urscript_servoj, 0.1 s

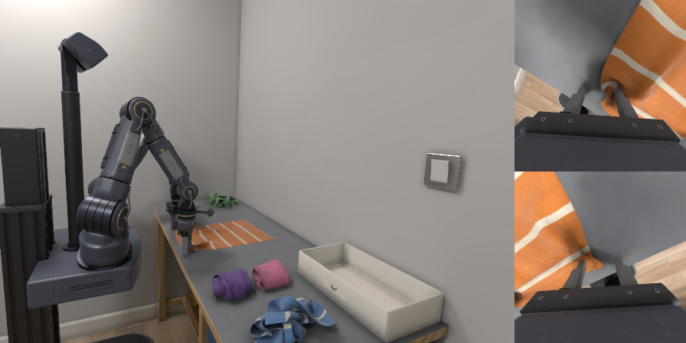R joints -61 42 -50 127 22 32 22, 332 -110 775, 0 -1 -100, -41 -91 1, 55. L joints 21 40 46 125 -62 55 103, 346 124 775, -1 1 -100, 54 -84 -1, 55. Torso joints 409. Base. Camera 87 -1167 1231, 44 89 -14, 90 -44 4
servoj([-1.0723, 0.7293, -0.8749, 2.2240, 0.3883, 0.5522, 0.3816]) # right
rq_move(127) # right
servoj([0.3687, 0.6923, 0.8109, 2.1858, -1.0778, 0.9680, 1.8003]) # left
rq_move(127) # left
set_torso([0.409])
set_base([0.000, 0.000, 0.0000])

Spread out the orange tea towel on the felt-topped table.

servoj([-1.0928, 0.7131, -0.8946, 2.2254, 0.3716, 0.5712, 0.3854]) # right
servoj([0.3894, 0.6831, 0.8420, 2.1856, -1.0646, 0.9875, 1.7817]) # left
